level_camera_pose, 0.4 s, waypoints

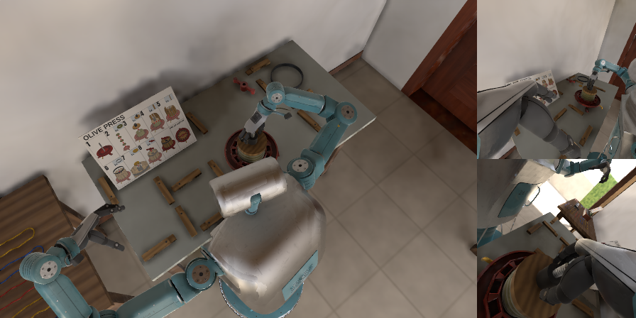R 73 1175 671, -1 100 0, -80 -1 -60, 56, tips 15 11 124, 21 82 126, 4 83 125. L -335 942 230, 70 71 12, 16 0 -99, 96, tips 15 12 123, 21 -106 124, 4 -106 125. Base. Camera 2107, 1 90 43, 100 -1 0
R518794418499600500420499440056t500500500i500500500m500500500 L416736307570571512516500401096t500500500i500500500m500500500 B500500500

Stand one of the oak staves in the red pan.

R518780418499600500420499440057t500499500
